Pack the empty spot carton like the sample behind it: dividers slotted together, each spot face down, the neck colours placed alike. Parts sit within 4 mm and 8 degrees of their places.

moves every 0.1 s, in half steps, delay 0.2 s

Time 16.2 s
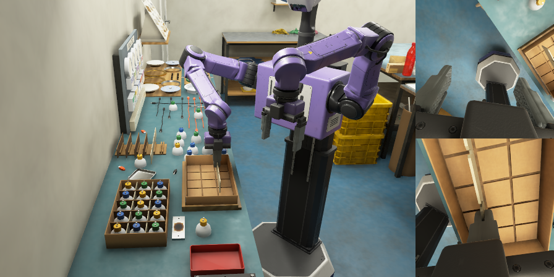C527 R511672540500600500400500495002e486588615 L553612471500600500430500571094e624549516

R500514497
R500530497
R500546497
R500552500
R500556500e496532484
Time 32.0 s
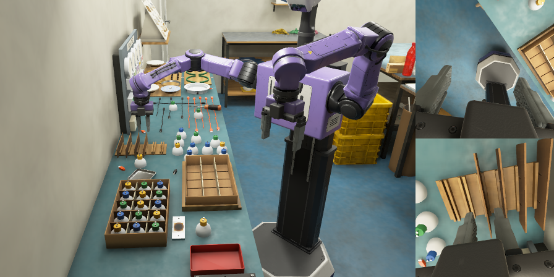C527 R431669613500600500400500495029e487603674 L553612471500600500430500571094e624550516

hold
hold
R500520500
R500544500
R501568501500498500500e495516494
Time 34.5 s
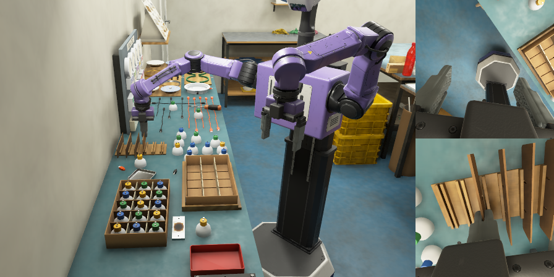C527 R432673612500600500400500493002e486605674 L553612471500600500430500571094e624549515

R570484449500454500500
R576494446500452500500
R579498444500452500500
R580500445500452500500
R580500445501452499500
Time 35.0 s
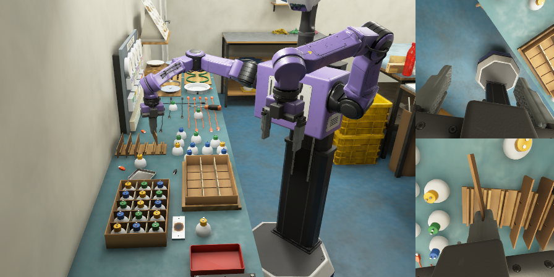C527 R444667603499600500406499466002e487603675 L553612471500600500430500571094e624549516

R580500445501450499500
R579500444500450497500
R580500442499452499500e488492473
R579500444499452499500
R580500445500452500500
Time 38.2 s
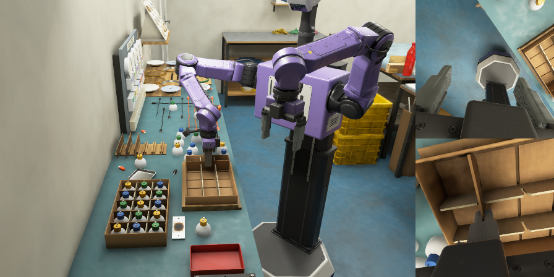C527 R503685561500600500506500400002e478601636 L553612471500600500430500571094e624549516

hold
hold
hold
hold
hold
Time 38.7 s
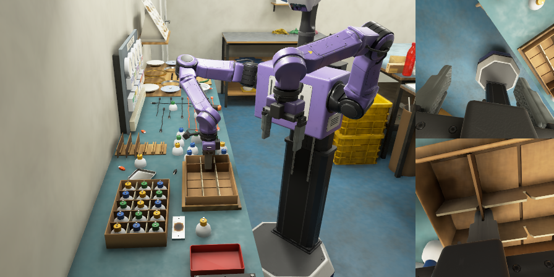C527 R503687561500600500506500400002e478602636 L553612471500600500430500571094e624549515

hold
hold
hold
hold
hold
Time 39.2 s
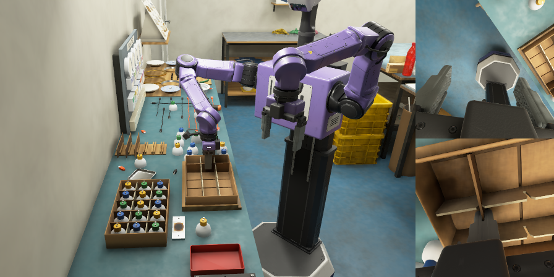C527 R503687561500600500506500400002e478602636 L553612471500600500430500571094e624549515

hold
hold
R500500500
hold
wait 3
R500500500500500500527
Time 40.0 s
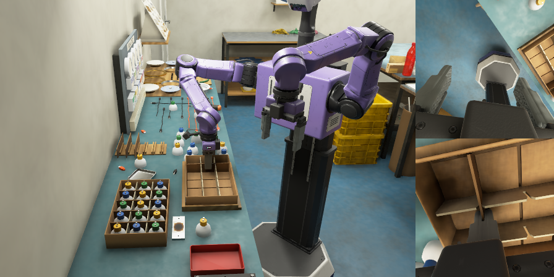C527 R503687561500600500506500400002e478602636 L553612471500600500430500571094e624549516

hold
hold
hold
R500488500
R500468500
R497438503
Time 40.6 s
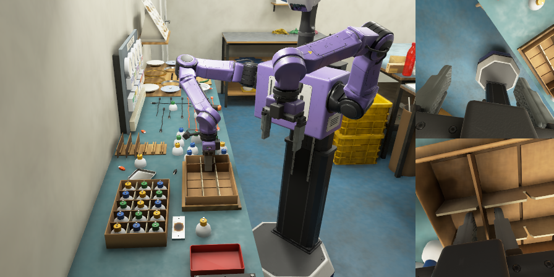C527 R503687561500600500506500400029e478602636 L553612471500600500430500571094e624549516

R493406507
R478402515500508500500e507462543
R461420525500522500500e506476551
R442452537500536500500
R427478545500544500500
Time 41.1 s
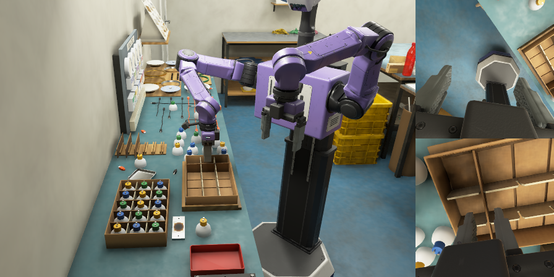C527 R502674562500600499505499400029e479596640 L553612471500600500430500571094e624549515

R417492552501546499500
R414498555501548499500
R413500556501548501500
R414500555501548501500
R411500554501548501500e511520553
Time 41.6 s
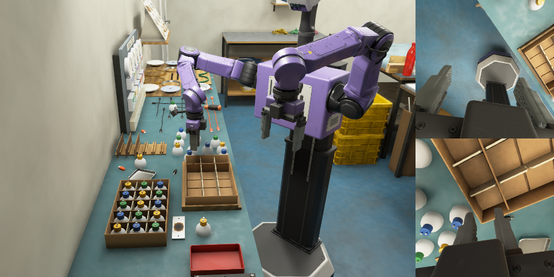C527 R489668570500600499480499402029e480595653 L553612471500600500430500571094e624549515

R411502554500548500500
R411502554500548500500
R413502556500550500500
R413500556501550501500
R413500556501548501500
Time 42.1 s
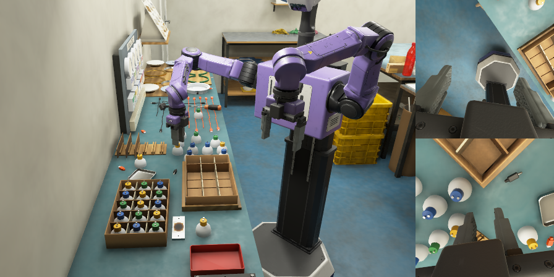C527 R472668581500600499449500414029e483599664 L553612471500600500430500571094e624549515

R411500554501548501500
R411500554500548500500
R411500554500548500500
R413500556500548500500
R413500556501548501500
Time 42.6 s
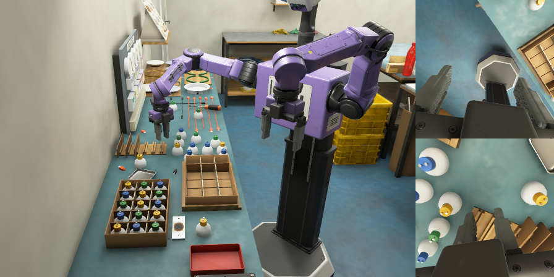C527 R452668593500600500420500439029e485601669 L553612471500600500430500571094e624549515

R414500555501550501500e497506497
R413500553501548501500e496506493
R413502553500548500500
R420500549500544500500
R433500543501538501500
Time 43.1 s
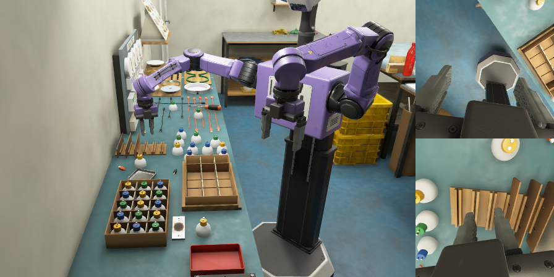C527 R434668604500600500405500470029e485602670 L553612471500600500430500571094e624549516

R454500529500526503500
R472500517
hold
R497498503500502500500
hold
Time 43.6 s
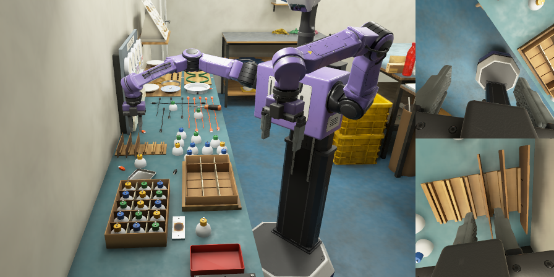C527 R422669612500600500400500493029e484602668 L553612471500600500430500571094e624549516

hold
R500500500
R500504500
R500522500
R500544500
R500566500
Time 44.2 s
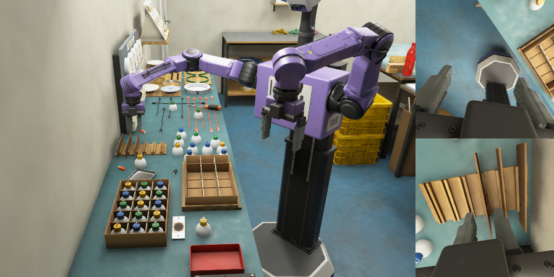C527 R421669612500600500400500494029e484601667 L553612471500600500430500571094e624549516

R500580500
R500576500
R500566500
R500542500
hold
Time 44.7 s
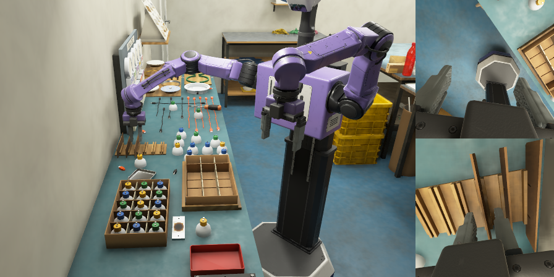C527 R421682612500600500400500494029e483604665 L553612471500600500430500571094e624549516

hold
hold
hold
R500500500500500500471
hold
hold
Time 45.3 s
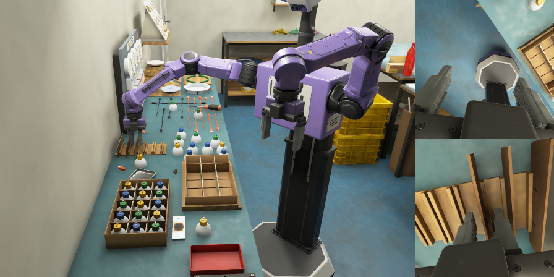C527 R421686612500600500400500494029e482605664 L553612471500600500430500571094e624549516

hold
R500486500
R500464500
R501432499e508488517
R504402496e509482519
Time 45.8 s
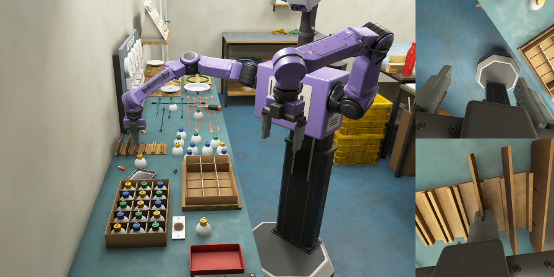C527 R421686612500600500400500494002e482605664 L553612471500600500430500571094e624549516

R519398485501492501500e511480520
R541420468500480500500e509484516
R561452452501466499500e507494513
R577478439501456499500e504496507
R586492434501452499500
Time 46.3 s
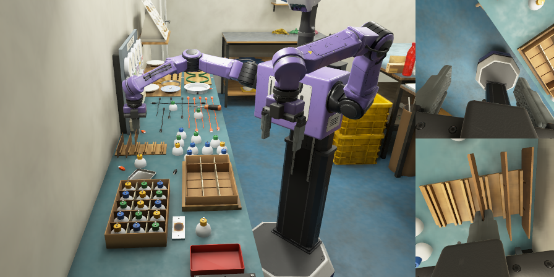C527 R424670610499600500400499490002e484602668 L553612471500600500430500571094e624549516

R589498431500452500500
R591498430500452500500
R592500429499452499500
R592500429499452499500
R592500429500450497500
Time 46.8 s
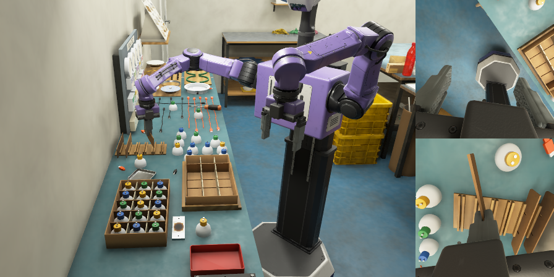C527 R440667597499600500408499460002e484600668 L553612471500600500430500571094e624549515

R591500430501450499500e489492464
R591500430500452500500e489490461
R591500430500452500500e489490459
R591500430499452499500
R591500430499450499500
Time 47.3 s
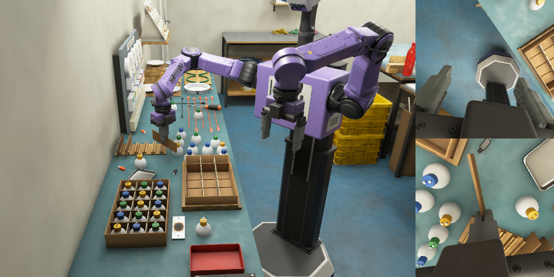C527 R457667584500600501425500434002e482598662 L553612471500600500430500571094e624549516

R592502429499452499500
R591500427499452499500
R592500429500452500500e494486426
R591502430500452500500e496492425
R591504430500450500500e497498423
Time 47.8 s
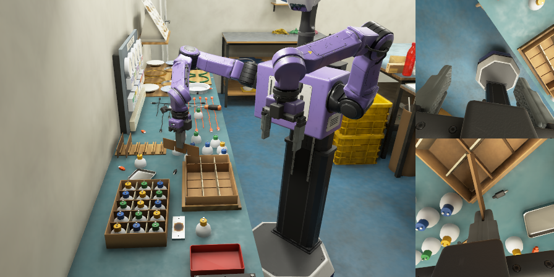C527 R475667570500600500452500412002e480595650 L553612471500600500430500571094e624549516

R589508431499452499500
R588516433499452499500
R577522439499456499500
R564524449500462500500
R545520464500474500500
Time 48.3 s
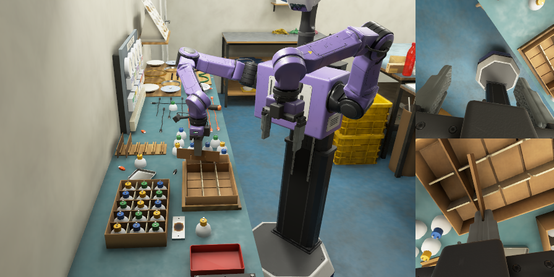C527 R495668554500600500487500401002e480593634 L553612471500600500430500571094e624549516

R526512478
R512506492499494499500
hold
hold
hold
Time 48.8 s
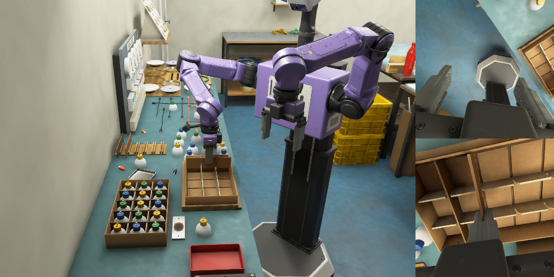C527 R504672547500600500505500400002e481594624 L553612471500600500430500571094e624549516

R500514500
R500530500e496520498
R500546500
R500554500
R500556500
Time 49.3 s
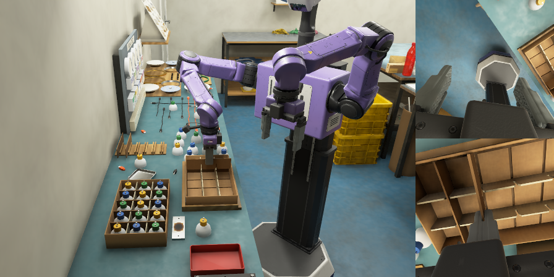C527 R504674547500600500505500400002e481595624 L553612471500600500430500571094e624549516

R500556500
R500546500
R500536500
R500522500
R500510500
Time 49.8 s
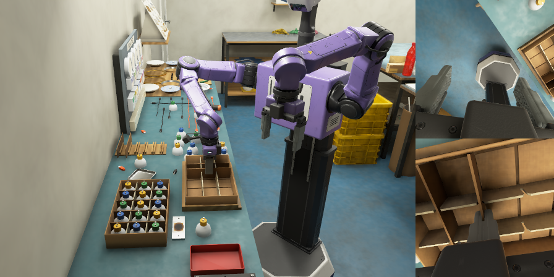C527 R504684547500600500505500400002e480601622 L553612471500600500430500571094e624549516

hold
hold
hold
R499500499
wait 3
R500500500
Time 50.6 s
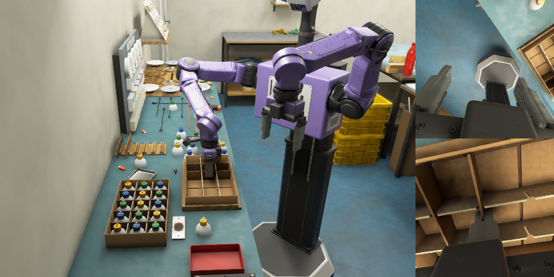C527 R504687547500600500505500400002e481602621 L553612471500600500430500571094e624549516

hold
hold
hold
R500500500500500500527
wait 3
R500494500
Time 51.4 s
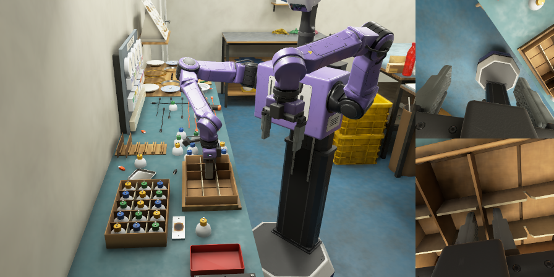C527 R504687547500600500505500400029e480602621 L553612471500600500430500571094e624549516

R501476501
R500452503
R496418504
R487400512500502500500e503454530
R466412526500516500500e498464551
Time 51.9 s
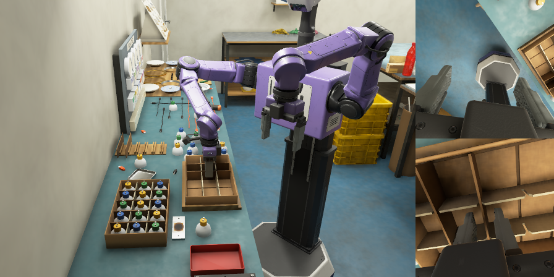C527 R504684547500600500505500400029e481600622 L553612471500600500430500571094e624549516

R443440542500530500500
R421468556500540500500
R408486563500546500500
R402496568501548501500
R402500568503548500500e497514573
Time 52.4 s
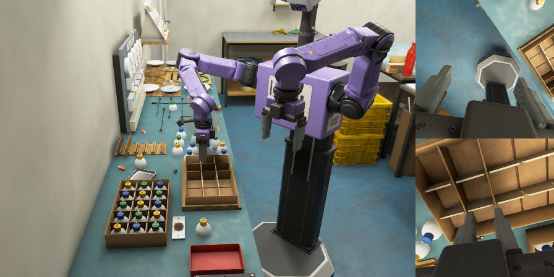C527 R496669552500600499493499400029e480593632 L553612471500600500430500571094e624549515

R404500570503548500500
R402502571500548500500
R399502571500550500500
R399500571500550500500
R401500570501548501500
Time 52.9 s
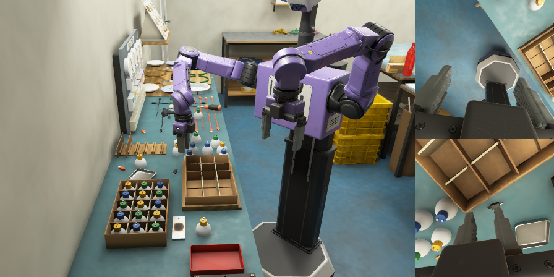C527 R478668565500600500463500407029e480595648 L553612471500600500430500571094e624549515

R402500571501548501500
R402500568501548501500e508514541
R401500570500548500500e507518537
R401500570500548500500
R401500570500548500500
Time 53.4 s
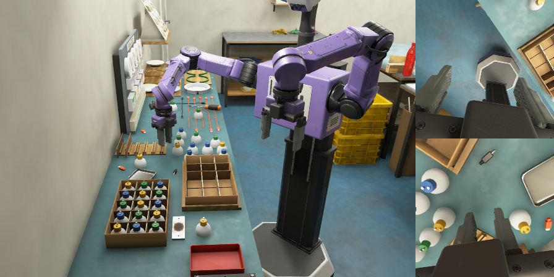C527 R456668580500600500431500427029e482597659 L553612471500600500430500571094e624549515

R402502571501548501500
R401500570501550501500
R401500570501550501500
R401500570501548501500
R402500571501548501500e496510490
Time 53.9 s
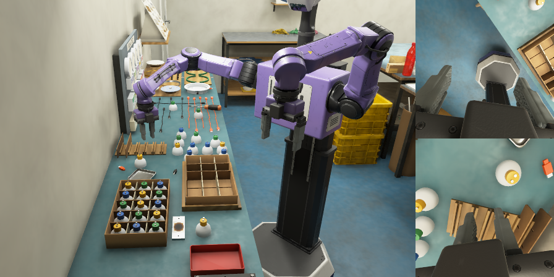C527 R436669594500600500411500454029e482599663 L553612471500600500430500571094e624549515

R407500567501546501500
R420500558500540503500
R436500546499532501500
R459500527
hold
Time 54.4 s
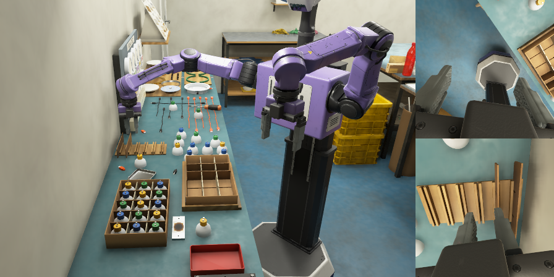C527 R417669608500600500401500486029e481600660 L553612471500600500430500571094e624549516

hold
hold
R500498500
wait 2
R500520500
R500544500
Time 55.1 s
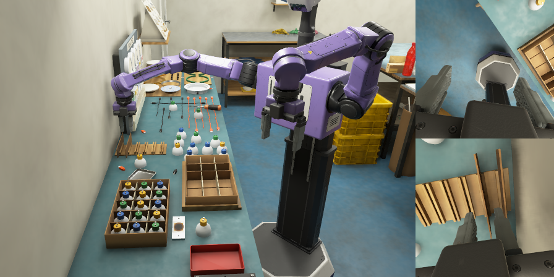C527 R412669611500600500400500494029e481601658 L553612471500600500430500571094e624549516

R501570501
R500582500
R500578500
R500564500
R501542501
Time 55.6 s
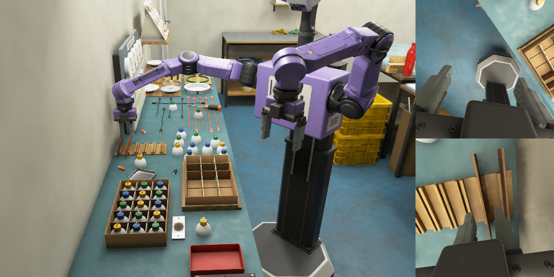C527 R412677612500600500400500494029e480603657 L553612471500600500430500571094e624549516

hold
hold
hold
hold
R500500500500502500471
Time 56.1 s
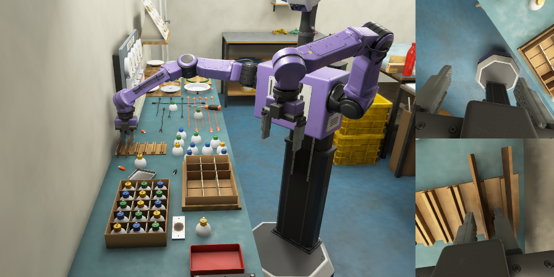C527 R412686612500600500400500494029e479606655 L553612471500600500430500571094e624549516

hold
hold
hold
R500494500
R500476500
